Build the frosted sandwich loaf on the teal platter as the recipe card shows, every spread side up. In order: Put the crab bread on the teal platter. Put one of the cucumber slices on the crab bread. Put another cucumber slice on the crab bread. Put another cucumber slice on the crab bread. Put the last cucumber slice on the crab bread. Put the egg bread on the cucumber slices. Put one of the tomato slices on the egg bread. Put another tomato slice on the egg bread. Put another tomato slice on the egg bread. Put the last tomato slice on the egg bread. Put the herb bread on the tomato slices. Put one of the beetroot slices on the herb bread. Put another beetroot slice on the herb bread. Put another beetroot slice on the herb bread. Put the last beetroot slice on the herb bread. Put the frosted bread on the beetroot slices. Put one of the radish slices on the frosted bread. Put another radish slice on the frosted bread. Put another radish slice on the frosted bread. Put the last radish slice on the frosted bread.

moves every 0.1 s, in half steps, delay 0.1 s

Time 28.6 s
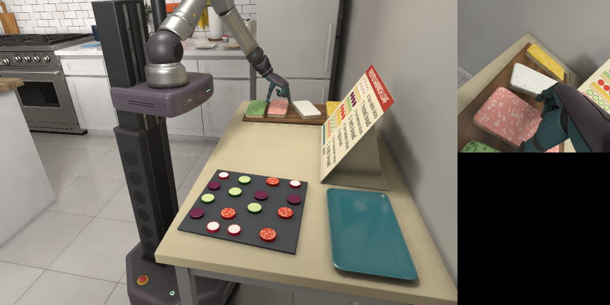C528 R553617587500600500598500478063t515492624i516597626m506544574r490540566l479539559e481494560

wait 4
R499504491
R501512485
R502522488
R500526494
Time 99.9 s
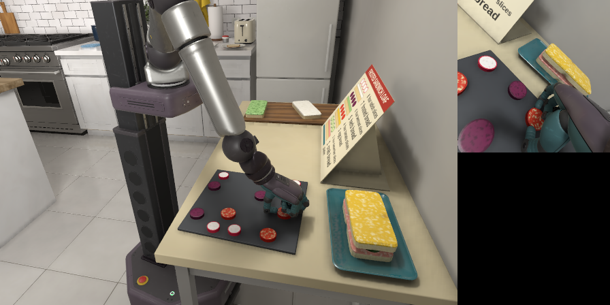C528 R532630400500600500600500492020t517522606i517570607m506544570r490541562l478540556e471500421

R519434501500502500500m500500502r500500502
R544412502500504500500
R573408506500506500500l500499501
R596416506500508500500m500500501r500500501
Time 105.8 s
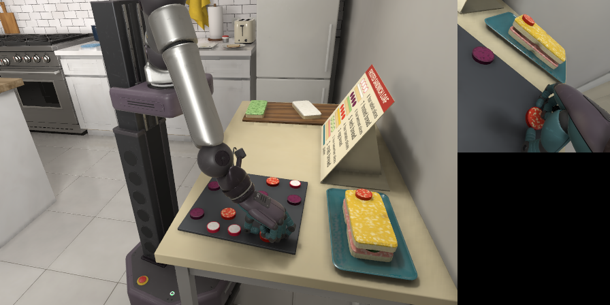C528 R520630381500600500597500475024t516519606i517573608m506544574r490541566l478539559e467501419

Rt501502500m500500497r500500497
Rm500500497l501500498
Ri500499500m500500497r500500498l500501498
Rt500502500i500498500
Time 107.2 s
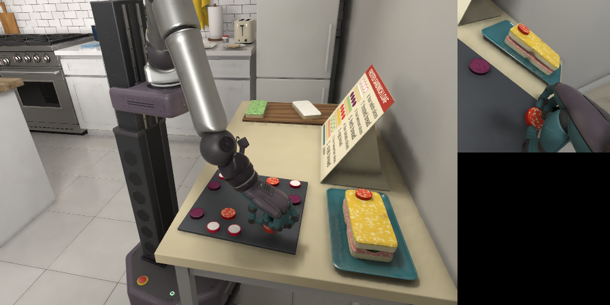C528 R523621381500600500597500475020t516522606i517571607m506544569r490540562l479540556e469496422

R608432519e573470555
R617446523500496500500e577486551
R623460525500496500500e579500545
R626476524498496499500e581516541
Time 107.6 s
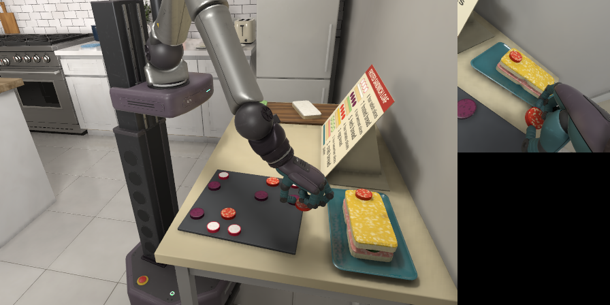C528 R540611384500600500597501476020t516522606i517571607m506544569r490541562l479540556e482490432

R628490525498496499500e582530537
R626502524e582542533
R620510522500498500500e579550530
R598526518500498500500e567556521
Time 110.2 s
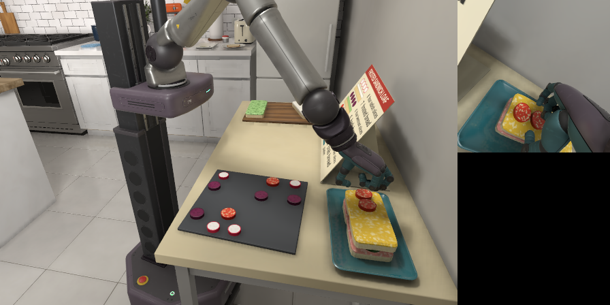C528 R576610400500600500594500467031t516515607i516578607m506543574r490540566l479539560e505496446

R457500567500544500500
R450502558501544503500
R444500552501544503500e447480465
R440500550500542500500e461482479
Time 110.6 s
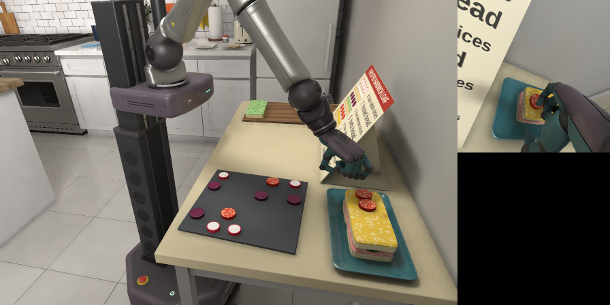C528 R569610412500600500582500442031t516515607i516578607m506543574r490540566l479539560e497487446

R434500550500542500500e468484488
R425504551500540500500
R411510554500534500500
R398520555500524500500
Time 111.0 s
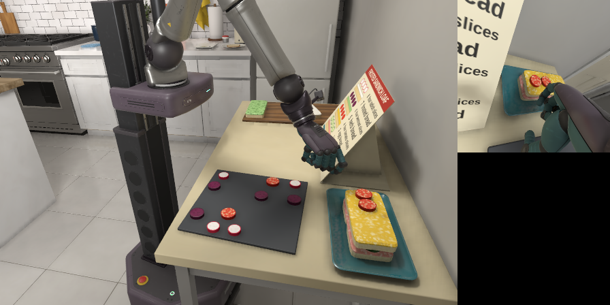C528 R557610421500600500564500423031t516515607i516578607m506543574r490540566l479539560e490484443

R393530556
R397536553e477512470
R410538547e483522466
R424538538e490528464
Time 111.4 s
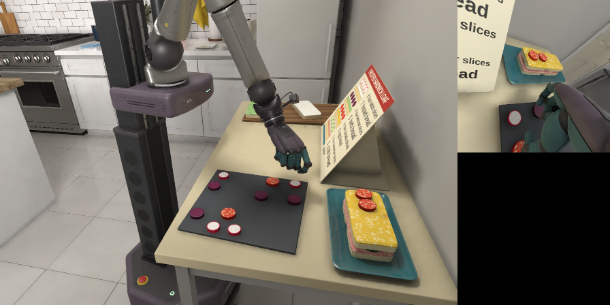C528 R538615431500600500558500418031t516515607i516578607m506543574r490540566l479539560e486483441

R445536526e499532470
R465530519e504530474
R481520510e504522484
Re504510495
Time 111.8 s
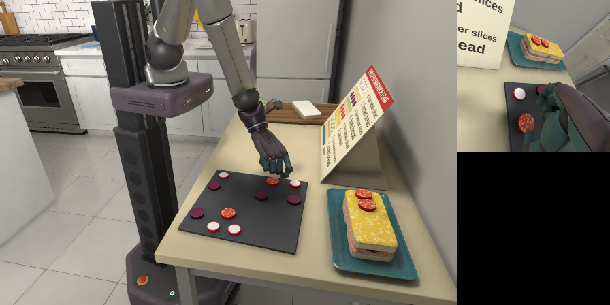C528 R529622436500600500558500418031t516515607i516578607m506543574r490540566l479539560e485488435

hold
hold
R500520500
R500540500
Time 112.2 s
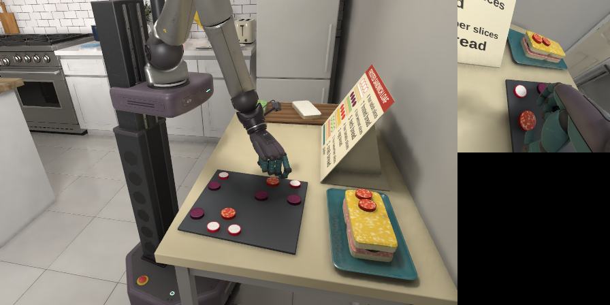C528 R529623436500600500558500418031t516515607i516578607m506543574r490540566l479539560e485490434

R499546502
R497534501
R497518501
hold
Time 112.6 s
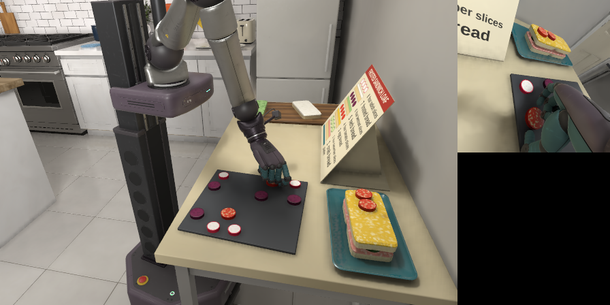C528 R529630436500600500558500419031t516515607i516578607m506543574r490540566l479539560e488497431

hold
hold
Rt501505499i501495500
hold
Ri500495500
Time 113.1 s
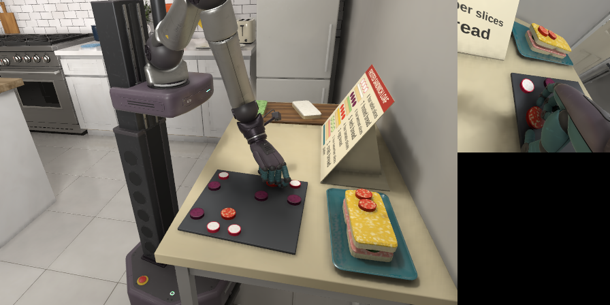C528 R529630436500600500558500418027t516518607i517576608m506543574r490540566l479539560e489498430

Rt499500500i500499500
Rt500501500i500499500m500500498r500500498l500500499
Rt500502500i500498500m501500500r501500500l501500500
Rt500501500m500500499r500500499l500500499
Rt500502500m500500501r500500501l500500501
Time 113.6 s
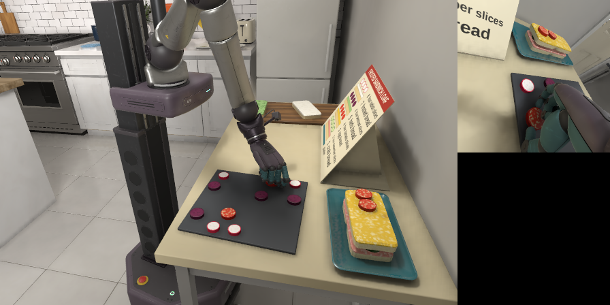C528 R529630436500600500558500418022t516521606i517572608m507543574r490540565l479539559e489498430

Ri500498500m499500500r499500500l500500499
Rm500500498r500501498l500500498
Rm500500497r500500497
Rt500502499i500498499r500500497l500501498
Rm500500498r500501498
Rr500501499
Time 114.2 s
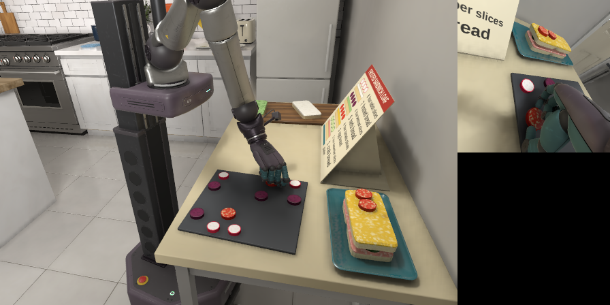C528 R529630436500600500558500418020t516522606i517571608m506543571r490540563l478539557e489498430

hold
Rt501501500i500499500
R498486499t501500500m500500501r500500501e492490503
R501464498l501499501e484464515
R513440483500498500500m500500502r500500501e472438530
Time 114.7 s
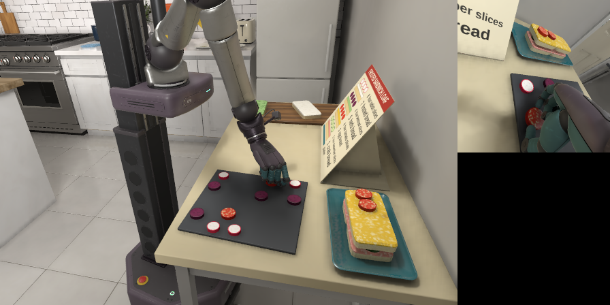C528 R529629436500600500558500418020t517523606i517571608m506543570r490541563l478540556e488497430

R535424460500490500500r500500501e465424540
R554424435500482500500l500500501e465430542
R569432419500476500500i500499500r500500501e474448535
R575446409500472500500m500500501e489470524
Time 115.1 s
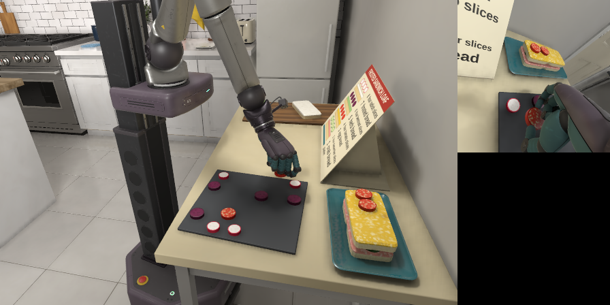C528 R536617428500600500564500423020t517522606i517571608m506543572r490541564l479539558e483485437

R581454404500468500500e503486516
R582464403500466500500e518502509
R582474403500464500500e532518501
R582484401499464497500
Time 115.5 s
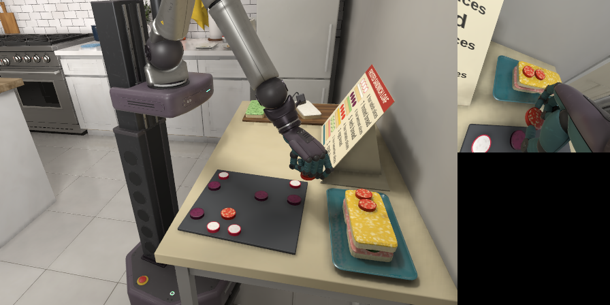C528 R550609411499600500578501437020t517522606i517571608m506543573r490541564l479539558e483482440

R584492401499466497500r500500501
R584500401499468497500
R584506403500472500500e557578479
R573518414500478500500e549586472
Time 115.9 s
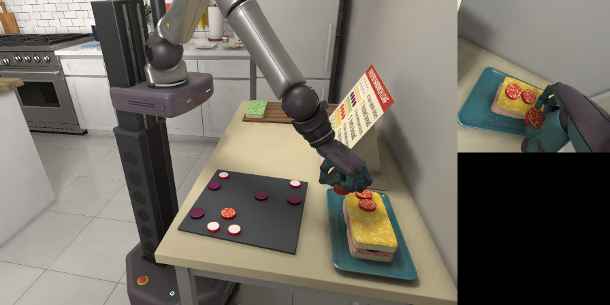C528 R564608395500600500588500453020t517522606i517571608m506543573r490541565l479539558e492489440

R557532429500486500500e540586472
R537542454
R519542477499498497500
R505532493
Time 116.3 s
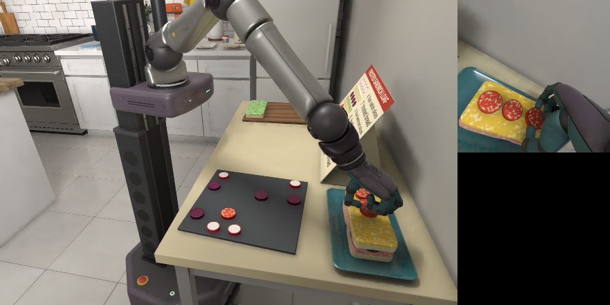C528 R576614381499600501593501463020t517522606i517571608m506543573r490541565l479539558e500504435

hold
R499506502
R499500502
hold
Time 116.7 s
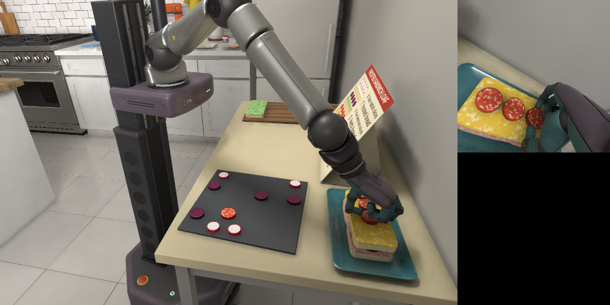C528 R576618380500600500593500463020t517522606i517571608m506543573r490541565l479539558e500508433

hold
Rt499499501i500500499
R499500502t499497501i500503500m500500501l500500501
Rt499494501i499506500r500500501
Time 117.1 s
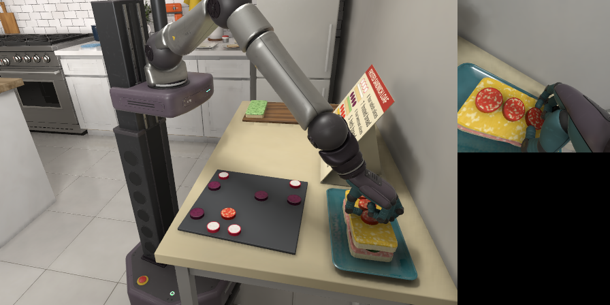C528 R576618380500600500593500463020t517522606i517571608m506543573r490541565l479539558e500508433

Rt499494500i499506500m500500501
hold
hold
hold
R483474504500502500500
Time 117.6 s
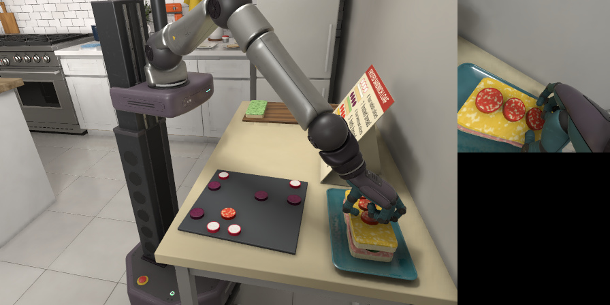C528 R576618380500600500593500463030t516516607i516578608m506543574r490541566l478539559e500508433

R467454509500506500500
R429448518500516500500
R398464526500528500500
R382482530500538500500
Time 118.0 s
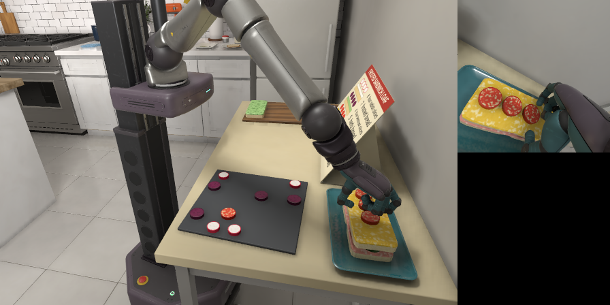C528 R571612381500600500591500459030t516516607i516578608m506543574r490541566l478539559e497500434

R382494530500544500500
R384502531500546500500
R386508530499544502500
R381512532501542503500
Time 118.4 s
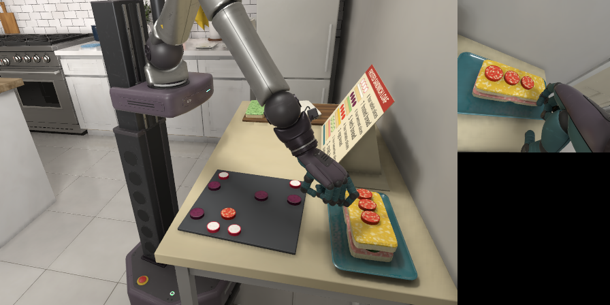C528 R553610386500600500580500440030t516516607i516578608m506543574r490541566l478539559e484488434

R375518532502540501500e420484479
R370522534502530501500e401494467
R368522533500516500500
R372522533
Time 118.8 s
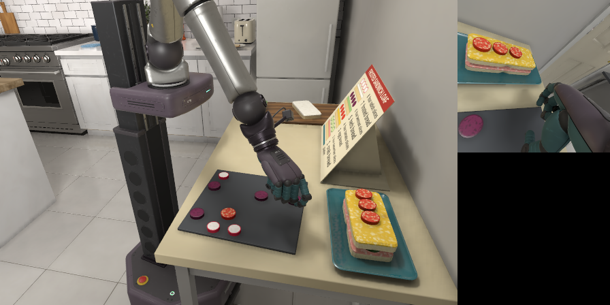C528 R528613392500600500560500420030t516516607i516578608m506543574r490541566l478539559e469485431

R377524532500502500500
R391526529
R407528527e412524479
R433528520e432528481
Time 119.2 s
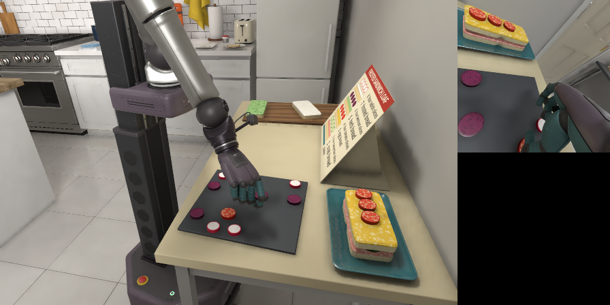C528 R508617397500600500557500418030t516516607i516578608m506543574r490541566l478539559e449487426

R455526513e453528482
R478518507e476520489
hold
hold
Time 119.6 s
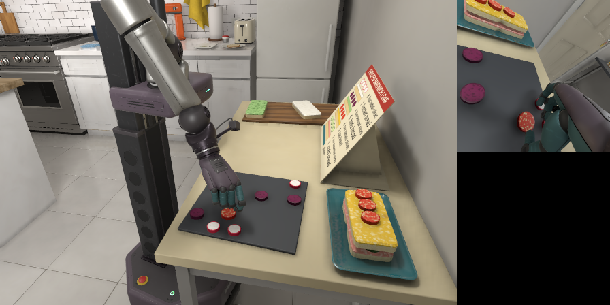C528 R496622401500600500557500418030t516516607i516578608m506543574r490541566l478539559e439491422

hold
R499522502
R499542502
R501546503
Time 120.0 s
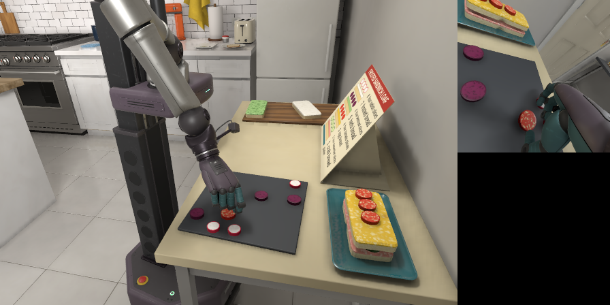C528 R496624401500600500558500418030t516516607i516578608m506543574r490541566l478539559e438493422

R500532500
R499516502
hold
hold
